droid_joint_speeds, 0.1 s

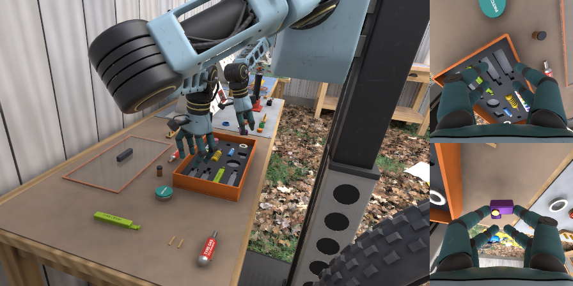R joints 67 64 -116 129 -116 75 -42, 217 -249 53, -28 -13 -95, 41 -91 0, 33, tips 19 -24 131, 19 26 131, -19 12 128, -19 -12 127. L joints 55 46 -97 130 -131 81 63, 283 111 77, 3 -2 -100, 91 -42 4, 41, tips 18 29 131, 19 -29 131, -19 -29 131, -19 29 131. Torso joints 757. Base. Camera 36 707 422, 28 -86 -42, -94 -34 8

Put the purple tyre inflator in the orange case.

[0.01, 0.01, 0.02, 0.03, 0.02, 0.03, 0.01, 0.84, 0.000, 0.000, 0.000, 0.000, 0.000, 0.000, 0.000, 0.000, 0.000, 0.000, 0.000, 0.000, 0.12, 0.57, -0.01, -0.11, 0.30, -0.29, -1.18, 0.63, 0.000, 0.000, 0.000, 0.000, 0.000, 0.000, 0.000, 0.000, 0.000, 0.000, 0.000, 0.000, 0.000, 0.000, 0.000, 0.00]
